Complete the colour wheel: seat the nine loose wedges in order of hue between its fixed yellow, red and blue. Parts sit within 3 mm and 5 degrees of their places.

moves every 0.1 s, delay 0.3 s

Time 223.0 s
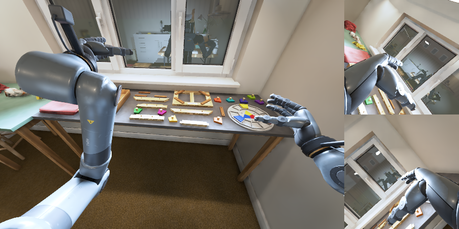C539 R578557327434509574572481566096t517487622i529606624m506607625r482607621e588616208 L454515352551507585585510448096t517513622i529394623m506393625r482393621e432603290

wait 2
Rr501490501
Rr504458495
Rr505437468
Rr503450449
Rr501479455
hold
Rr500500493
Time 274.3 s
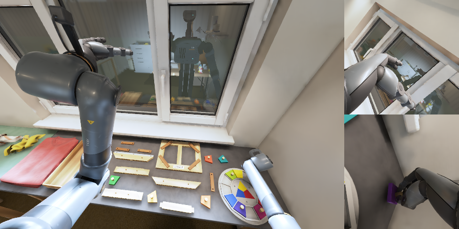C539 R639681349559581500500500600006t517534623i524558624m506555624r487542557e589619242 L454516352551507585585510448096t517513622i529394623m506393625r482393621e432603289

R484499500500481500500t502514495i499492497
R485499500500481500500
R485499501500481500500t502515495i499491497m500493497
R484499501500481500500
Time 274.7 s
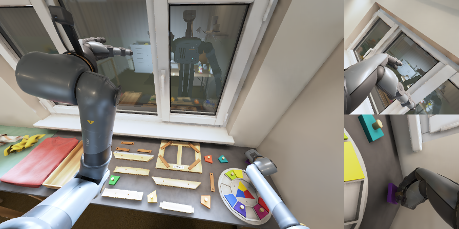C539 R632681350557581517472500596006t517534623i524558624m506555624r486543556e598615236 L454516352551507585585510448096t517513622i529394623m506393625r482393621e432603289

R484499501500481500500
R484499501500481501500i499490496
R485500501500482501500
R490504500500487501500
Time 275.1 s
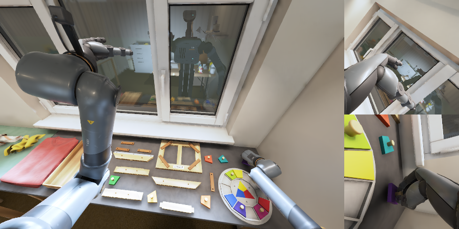C539 R625681350550581532447500585006t517534623i525558624m506555624r486543556e609605235 L454516352551507585585510448096t517513622i529394623m506393625r482393621e432603289

R495507500500493500500
R498507500500497500500
R499505500
hold
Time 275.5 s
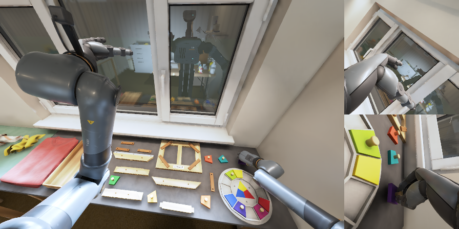C539 R619682350541581542429500571006t517534623i524558624m506555624r486543556e615596239 L454516352551507585585510448096t517513622i529394623m506393625r482393621e432603289

hold
hold
Rt501508498i500495499m500497499
R500499500t500501500i500499500m500499500
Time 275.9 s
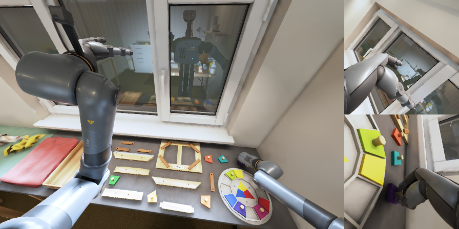C539 R619684350541581542428500570006t517534623i524558624m506555624r486543556e615596240 L454516352551507585585510448096t517513622i529394623m506393625r482393621e432603289

R500498500t500499500i500501500m500501500
R500497500t500499500i500501500m500502500
R500496500t500498499i500502499m500502499
R500495500t500498500i500503500m500503500
R500491500t500491500i501510500m500512500r500499504
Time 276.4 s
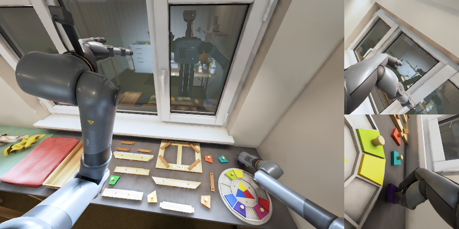C539 R619683350541581542428500570010t517532623i525560625m506557625r486543556e616596240 L454516352551507585585510448096t517513622i529394623m506393625r482393621e432603289

R500485500t500486500i501514500m500517500r500499505
R500475500500502500500t500488500i501512500m500515500r500500506
R499470500500506500500t500494500r500499505
R498477501500512500500i500503500r500499505
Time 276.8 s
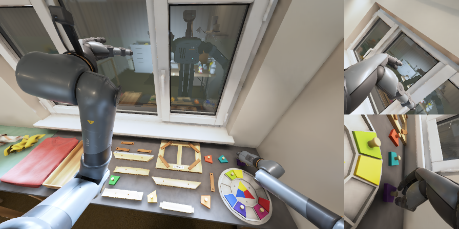C539 R619679350541581542428500570029t517524623i526569624m506568624r487542559e617594239 L454516352551507585585510448096t517513622i529394623m506393625r482393621e432603289

R498488501500517500500e480530487
R499496502500520500500
R499499502500521500500
R498501502500520500500
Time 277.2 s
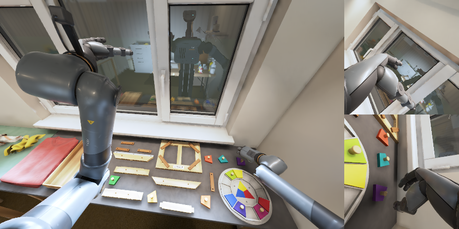C539 R618670351547581535440500580042t517517623i526576624m506576624r487541566e614599233 L454516352551507585585510448096t517513622i529394623m506393625r482393621e432603290

R498501502500520500500
R497500503500520500500
R498500503500520500500
R498501503500520500500
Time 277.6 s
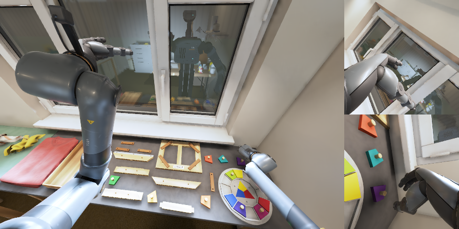C539 R618669351555581520467499594042t517517623i526576624m506576624r487541566e601612233 L454516352551507585585510448096t517513622i529394623m506393625r482393621e432603289

R498501503500519500500
R498500503500519500500
R498500502499520500500
R498500503499520500500
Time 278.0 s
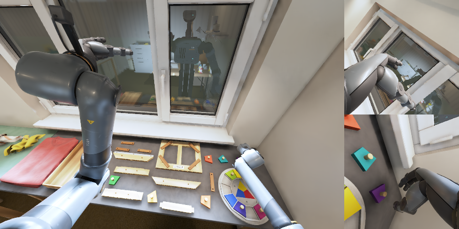C539 R618669352558581503496499600042t517517623i526576624m506576624r487541566e590620239 L454516352551507585585510448096t517513622i529394623m506393625r482393621e432603289

R499501503500519500500
R499501503500519500500
R499500503499520500500
R499500503499520500500
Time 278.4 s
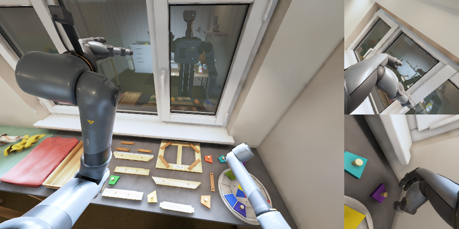C539 R617669353556582486525499597042t517517623i526576624m506576624r487541566e581622247 L454516352551507585585510448096t517513622i529394623m506393625r482393621e432603289

R499500502500519500500
R499501502500517500500
R499503502500515500500
R499507501500510500500
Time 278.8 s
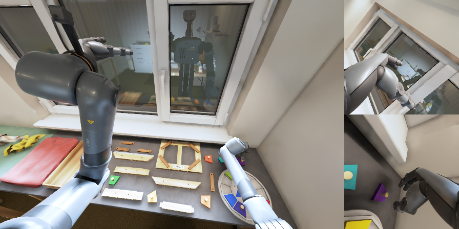C539 R617669353550582470552499585042t517517623i526576624m506576624r487541566e575621258 L454516352551507585585510448096t517513622i529394623m506393625r482393621e432603289

R500510500499506500500
R501508500
R500503500
hold
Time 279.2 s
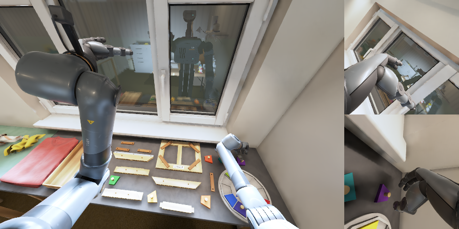C539 R617672353544581462565500576042t517517623i526576624m506576624r487541566e572619265 L454516352551507585585510448096t517513622i529394623m506393625r482393621e432603289

hold
R502510499t500505500i500496500m500495500
R503520498
R504522497t500505500i500496500m500495500
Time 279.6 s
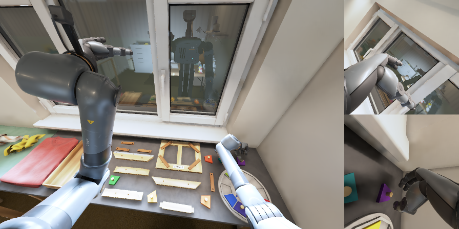C539 R617673353544581462566500575042t517517623i526576624m506576624r487541566e572619265 L454516352551507585585510448096t517513622i529394623m506393625r482393621e432603289

R503519497t500503500i500496500m500495500
R502513498t500503500i500496500m500495500
R501506499i500496500m500495500
R500502500t500503500i500496500m500495500
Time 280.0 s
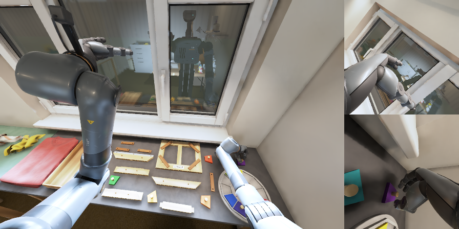C539 R618681352544581462566500576031t517523623i526571624m506570624r487541566e572618266 L454516352551507585585510448096t517513622i529394623m506393625r482393621e432603289

Rt500503500i500496500m500495500
Rt500503500i500496500m500495500
Rt500503500i500496500m500495500
Rt500503500i500496500m500495500
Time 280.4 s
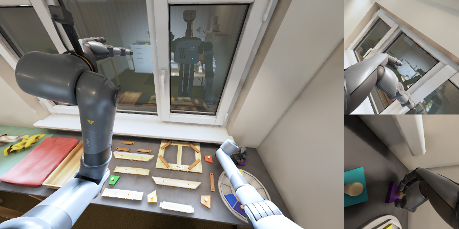C539 R618683352544581462565500576022t517526623i525566624m506564624r487541566e572618267 L454516352551507585585510448096t517513622i529394623m506393625r482393621e432603289

Rt500504500i500496500
Rt500504500i500495500
Rt500504500i500496500
Rt500504500
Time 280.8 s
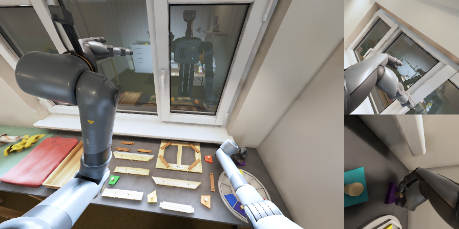C539 R618683352544581462565500576013t517530623i525561625m506558625r487541566e572618267 L454516352551507585585510448096t517513622i529394623m506393625r482393621e432603289

Rt500505499i500498499m500497499
Rt501511496i500494497m500494497r500500497
Rt502517494i499492497m500491496
Rt502513496i499493498m500494497r500500497
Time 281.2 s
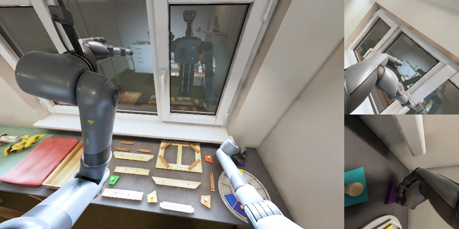C539 R618683352544581462565500576009t517532624i525559625m506557625r487541566e572618267 L454516352551507585585510448096t517513622i529394623m506393625r482393621e432603289

Rt501509497i500494498m500496498r500500497
R500498499
R500489499r500500497
R500479499
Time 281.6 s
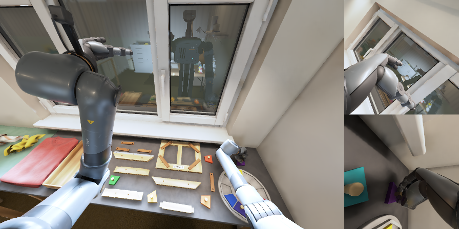C539 R618683352544581462565500576006t517534623i525559624m506555624r487541562e572618267 L454516352551507585585510448096t517513622i529394623m506393625r482393621e432603289

R499470495500496500500r500501497
R497467488500491500500e510509471
R495474479499486500500t501511497r500501498
R492484474498483500500t501513496i499493498m500495498r500501498
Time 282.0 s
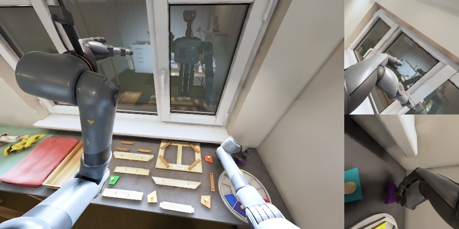C539 R618675351545582463564500577007t517533623i525558624m506555624r487541559e573620262 L454516352551507585585510448096t517513622i529394623m506393625r482393621e432603289

R492491472498481500500t502514495i499492497r500501499
R492494473498481500500t502515495m500494497
R492496473498481501500t502516495i499490497m500493497
R492497473498481501500
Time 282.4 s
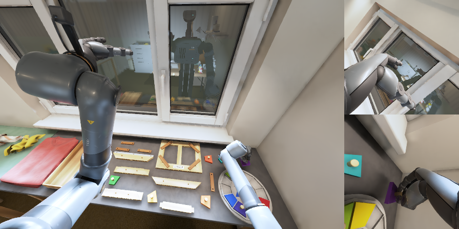C539 R615667342552581473544502590006t517534623i525558624m506555624r486543556e577624244 L454516352552507585585510448096t517513622i529394623m506393625r482393621e432603289

R492497473499481501500
R493498473499481501500
R493498473498481502500
R493498473498481502500t501514495e521480460
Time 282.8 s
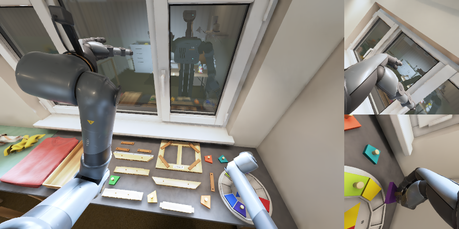C539 R612666331557581487516504599006t517534623i525558625m506555624r486543556e582623225 L454516352552507585585510448096t517513622i529394623m506393625r482393621e432603289

R493499473498481502500t501513496i499491497m500495498
R493500472498481502500
R493500473499481502500
R493500473499481502500t501510497i499493497m500496498
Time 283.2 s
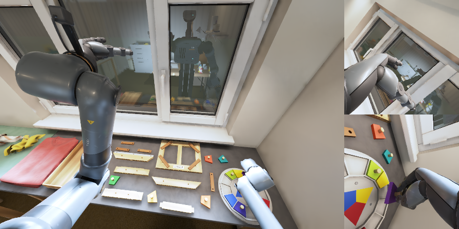C539 R608665319556583501487507599006t517534623i525558625m506555624r486543556e590615207 L454516352552507585585510448096t517513622i529394623m506393625r482393621e432603289

R493501473499481503500t501512496i499492497
R493502473498481503500t501510497i499493498
R494502473498481502500t502512496i499492497
R494502474499481502500t502513496m500495498
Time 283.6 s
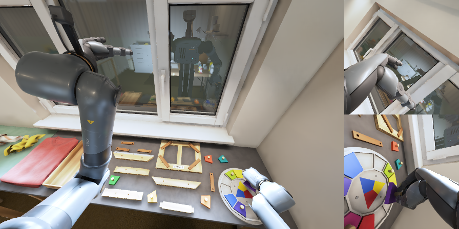C539 R605665308551585515460508591006t517534623i524558625m506555624r486543556e599601194 L454516352552507585585510448096t517513622i529394623m506393625r482393621e432603289

R493503474499481503500t501510497i499493497m500496499
R493504473499481504500t501509497m500497499
R494505474499480503500t501511497
R494506475498481503500t501512496i499492497m500495497
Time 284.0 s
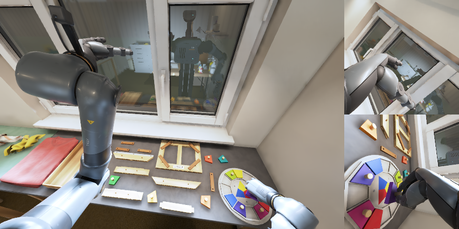C539 R601667297542587527435508576006t517534623i525558624m506555624r486543556e609582189 L454516352551507585585510448096t517513622i529394623m506393625r482393621e432603289

R495509477498483503500t501514495
R496513481499486503500t501511496m500496498
R497516488500491502500t501510497i499493498m500497499
R498516494500496501500
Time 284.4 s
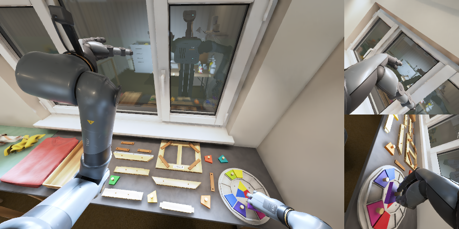C539 R598669286529589535417506555006t517534623i524558624m506555624r486543556e618564194 L454516352551507585585510448096t517513622i529394623m506393625r482393621e432603289

R499510498
R500503499499499500500
hold
R500500500
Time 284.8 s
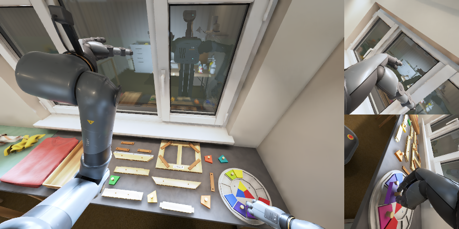C539 R597675282524589538412504548006t517534623i524558625m506555624r486543556e620564198 L454516352551507585585510448096t517513622i529394623m506393625r482393621e432603289

R500501500
R502504498500502498500t501509498i500494498
R503506496500502497500m500497499
R503507497
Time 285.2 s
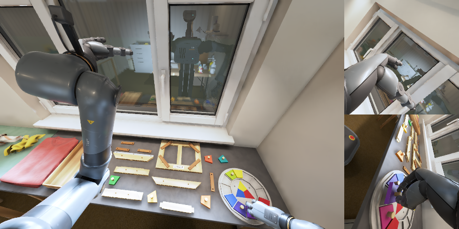C539 R597676282524590537412504547006t517534623i524558625m506555624r486543556e620564199 L454516352551507585585510448096t517513622i529394623m506393625r482393621e432603289

R501508499
R500507501
R500506501t501508498m500498499
R500503502t501507498i500495498
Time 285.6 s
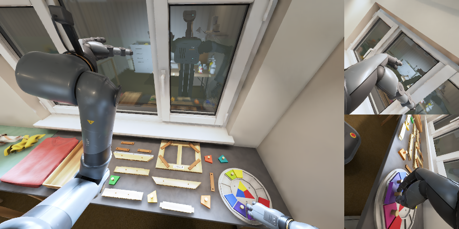C539 R599679281527589536413506549007t517533623i524558625m506555625r486543556e619567197 L454515352551507585585510448096t517513622i529394623m506393625r482393621e432603290

R500501503
R501501504
R501501504
R500502502503501499500t501508498
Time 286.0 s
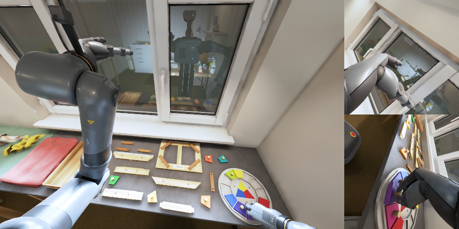C539 R598680282527589536413507549007t517533623i525558624m506555625r486543556e619569198 L454516352551507585585510448096t517513622i529394623m506393625r482393621e432603289

R500503499506501499500t501509497i500494498m500497499
R501504496507500499500t502512496i499493498
R501505496506500499500t502513496m500496498
R501504498504500500500t502514495i499491497m500495497
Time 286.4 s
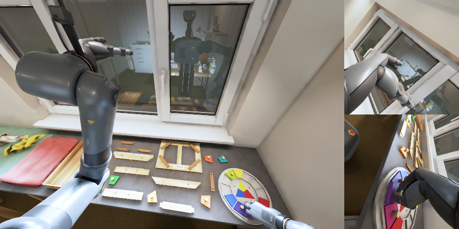C539 R599681283528587540413505550007t517533623i524558624m506555624r486543556e617572195 L454516352551507585585510448096t517513622i529394623m506393625r482393621e432603289

hold
Rm500495498
hold
Rt501511497i499493498m500496499
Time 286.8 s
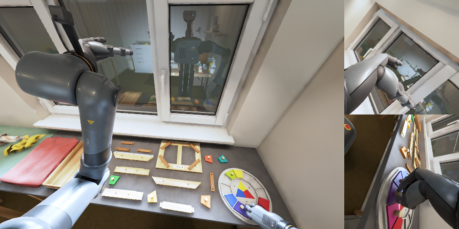C539 R599681282528585545413502549006t517534623i524558625m506555624r486543556e614574191 L454516352551507585585510448096t517513622i529394623m506393625r482393621e432603290

R500501500t500504499i500498499m500499499
R500500501t500499500i500501500m500500499
Rt500499500i500501500m500501500
R500499500t500498500i500502500m500502500
R500497500t500498500i500502500m500503500
R500495500t500495500i501506500m500508500r500499502
R500491500t500489500i501511500m500515500r500499505
R500486500t500486501i501514500m500517501r500498506
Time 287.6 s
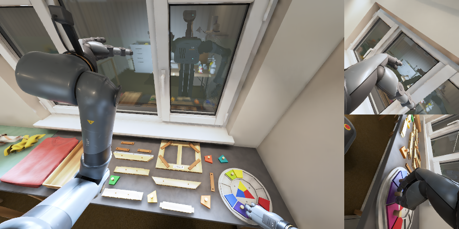C539 R598681282528585545413502549011t517531623i525561625m506557624r486543556e614574191 L454516352551507585585510448096t517513622i529394623m506393625r482393621e432603289

R497478506500501500500t500491500r500498506
R492473513500503499500t500496500r500499505
R484475527501506499500m500502500
R478481538501509500500r500500502
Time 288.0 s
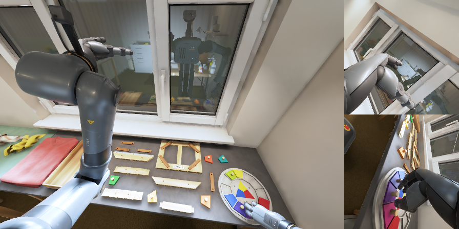C539 R598676282528585545413503550038t517519624i526573625m506573625r487541562e614570190 L454516352551507585585510448096t517513622i529394623m506393625r482393621e432603289

R475487545501510500500
R474491547501510500500
R474495547501510500500
R474497547501510500500
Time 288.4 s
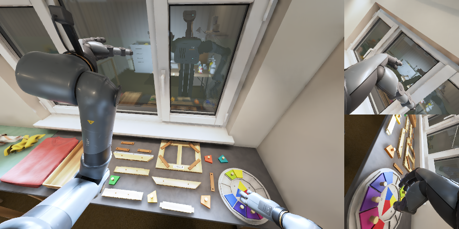C539 R592667295533584543419503558043t517517623i526576625m506576625r487540566e611580191 L454515352551507585585510448096t517513622i529394623m506393625r482393621e432603290

R474499547502510500500
R473500547502510500500
R473502547501510500500
R473504547501511500500
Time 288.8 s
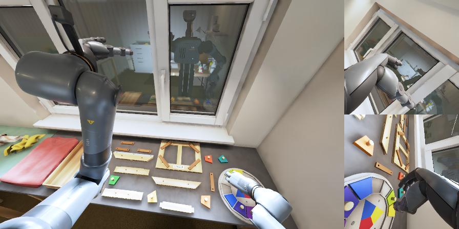C539 R581665315540583538428502570043t517517623i526576625m506577625r487540566e601603202 L454516352551507585585510448096t517513622i529394623m506393625r482393621e432603290

R474506547501511500500
R474507546502510500500
R477509541502508500500
R481512533501507500500
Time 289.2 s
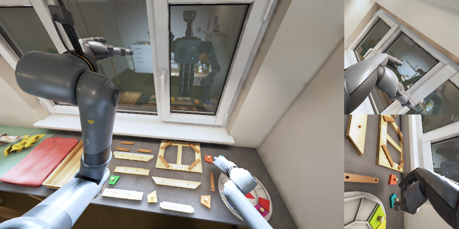C539 R570666336546582533441501580043t517517623i526576625m506577625r487540566e586620220 L454516352551507585585510448096t517513622i529394623m506393625r482393621e432603289

R488514521
R495514510501502500500
R499509503
hold
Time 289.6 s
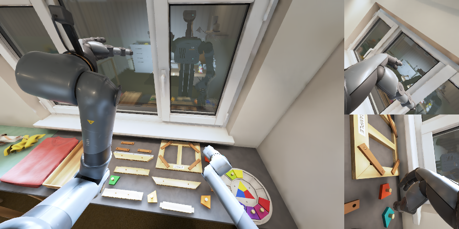C539 R561670352550582528451500587043t517517623i526576625m506577625r487540566e574626235 L454516352551507585585510448096t517513622i529394623m506393625r482393621e432603289

hold
hold
R503510504t500503500i500497500m500497500
R506520508t500505500i500495500m500495500
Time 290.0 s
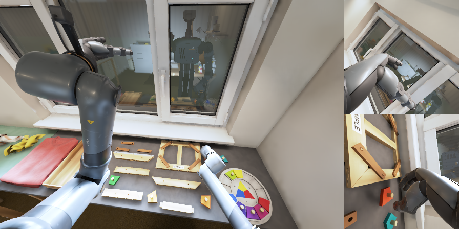C539 R560673354550582529451499587043t517517623i526576625m506577625r487540566e572626235 L454516352551507585585510448096t517513622i529394623m506393625r482393621e432603289

R506522508t500505500i500495500m500495500
R504519504t500504500i500495500m500495500
R503513501t500504500i500495500m500495500
R501506500i500495500m500495500
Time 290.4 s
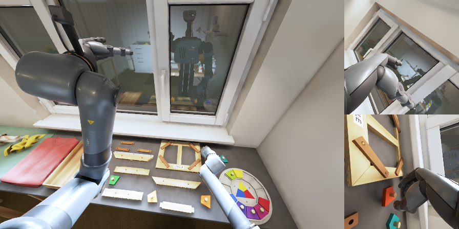C539 R562680356550582529451500587034t517521623i526572625m506572625r487540566e571626238 L454516352551507585585510448096t517513622i529394623m506393625r482393621e432603289

R500502500t500504500i500495500m500495500
Rt500504500i500495500m500495500
Rt500504500i500495500m500495500
Rt500504500i499495500m500495500
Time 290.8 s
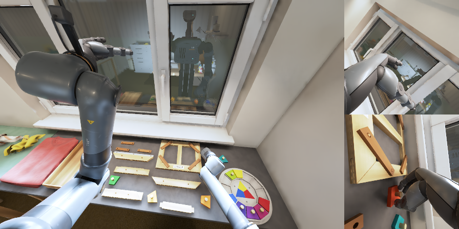C539 R562684356550582529451499587024t517525624i525566625m506566625r487540566e571626239 L454516352551507585585510448096t517513622i529394623m506393625r482393621e432603290

Rt500504500i499495500m500495500
Rt500504500i500496500m500496500
Rt500505500
Rt500501500
